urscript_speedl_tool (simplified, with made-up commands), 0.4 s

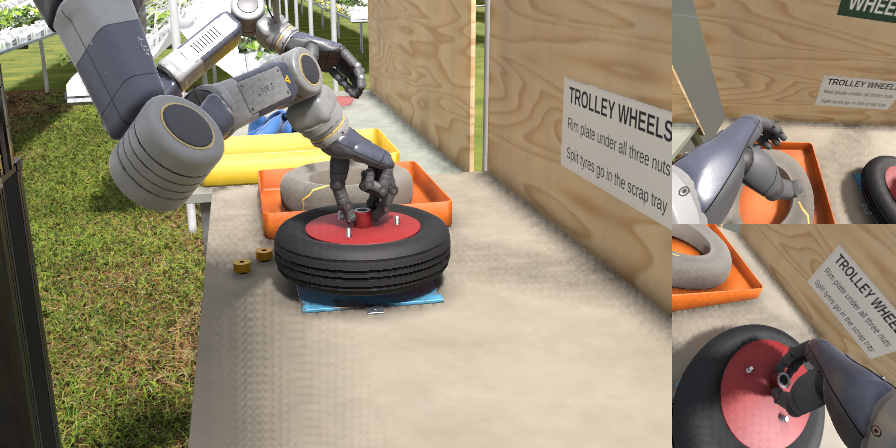R 25 346 1194, 0 100 0, 87 0 49, 21, tips 15 30 123, 25 66 125, 5 65 124, -10 43 56, -22 42 51. L -2 216 1574, 30 73 -61, -93 6 -37, 65, tips 15 -7 124, 21 -87 125, 4 -87 126, -13 -87 122, -28 -89 109. Base. Camera 457, -1 29 96, 100 3 0

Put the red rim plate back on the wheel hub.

right: speedl(in_tool([0.017, -0.008, -0.054, -0.01, 0.00, -0.41]), a=5)
right: rq_move(134)
right: set_thumb([-0.001, -0.035, 0.002])
right: set_index([-0.002, 0.031, 0.001])
right: set_middle([0.001, 0.033, 0.002])
right: set_ring([0.000, -0.007, 0.009])
right: set_little([-0.001, -0.004, 0.009])
left: speedl(in_tool([0.000, 0.000, 0.000, 0.00, 0.00, 0.00]), a=5)
left: rq_move(83)
left: set_thumb([0.000, 0.000, 0.000])
left: set_index([0.000, 0.000, 0.000])
left: set_middle([0.000, 0.000, 0.000])
left: set_ring([0.000, 0.000, 0.000])
left: set_little([0.000, 0.000, 0.000])
set_base([0.000, 0.000, 0.000])
